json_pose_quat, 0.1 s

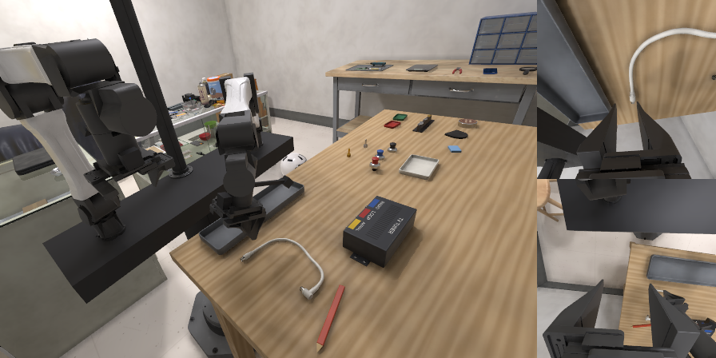R 248 -258 1029, -1 1 -100, 8 100 1, 75. L 393 -103 859, -7 -33 -94, 97 -23 0, 34. Camera 759 -407 1289, -58 63 -52, 78 61 -13
{"right": {"position": [0.248, -0.258, 1.029], "rotation": [0.007, -0.038, -0.999, -0.007], "gripper": 0.075}, "left": {"position": [0.393, -0.103, 0.859], "rotation": [0.107, 0.773, 0.611, -0.133], "gripper": 0.034}}

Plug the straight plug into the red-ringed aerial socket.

{"left": {"position": [0.394, -0.105, 0.857], "rotation": [0.110, 0.774, 0.610, -0.133]}}
